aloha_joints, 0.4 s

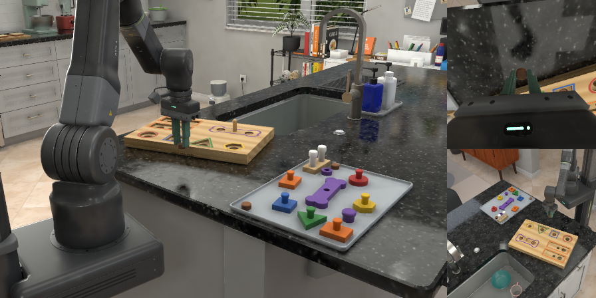R joints -38 31 102 0 47 25, 421 203 78, 0 -1 -100, -23 97 -1, 23. Torso joints 524. Base. Camera -248 -881 531, 56 75 -35, 80 -60 -1
[-0.670, 0.544, 1.777, -0.004, 0.827, 0.436, 0.21, 0.524, 0.000, 0.000, 0.000]

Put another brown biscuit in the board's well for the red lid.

[-0.830, 0.649, 1.584, 0.004, 0.909, 0.591, 0.17, 0.524, 0.000, 0.000, 0.000]
